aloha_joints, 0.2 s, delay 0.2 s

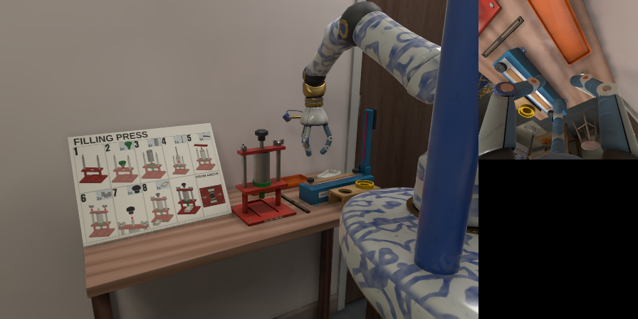R joints -8 54 -14 64 12 65 44, 647 2 855, -3 -1 -100, 64 -77 -1, 45, tips 0 -31 146, 27 15 147, -26 15 146. Torso joints 495. Base. Camera -376 473 1137, 94 -19 -27, -21 -98 -3
[-0.137, 0.947, -0.251, 1.125, 0.216, 1.127, 0.767, 0.32, 0.000, -0.031, 0.146, 0.027, 0.015, 0.147, -0.026, 0.015, 0.146, 0.495, 0.000, 0.000, 0.000]

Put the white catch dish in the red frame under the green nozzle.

[-0.023, 1.133, -0.242, 0.895, 0.231, 1.142, 0.713, 0.32, 0.000, -0.030, 0.147, 0.026, 0.015, 0.147, -0.027, 0.016, 0.146, 0.495, 0.000, 0.000, 0.000]
